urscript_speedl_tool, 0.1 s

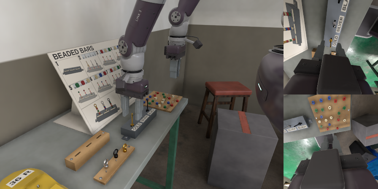R 139 241 765, 0 100 0, 48 0 88, 18. L -30 314 558, -1 100 1, 89 2 -46, 40. Base. Camera 389, 0 40 92, 100 -1 0

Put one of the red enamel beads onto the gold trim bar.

speedl(in_tool([-0.020, -0.045, 0.188, 0.00, 0.03, 0.13]), a=5) # right
rq_move(207) # right
speedl(in_tool([-0.012, 0.005, -0.114, -0.02, 0.00, -0.48]), a=5) # left
rq_move(147) # left
set_base([0.000, 0.000, 0.00])
